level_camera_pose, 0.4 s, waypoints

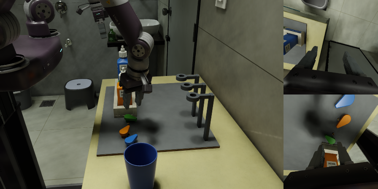R -42 395 680, -17 97 19, -84 -4 -53, 38. L -202 261 1162, 14 99 3, -17 0 99, 73. Base. Camera 1420, -1 47 88, 100 2 0
R489599420483597519416496447038 L449565540514599503483500599073 B500500500

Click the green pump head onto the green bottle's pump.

R487612422480596519432501427038
